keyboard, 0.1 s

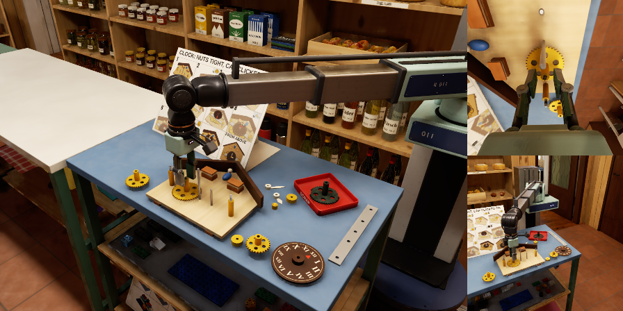R -122 548 780, 0 100 0, -61 0 -79, 28. Base. Camera 621, 0 53 85, 100 0 0

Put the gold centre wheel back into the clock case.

> a6 r11 w3
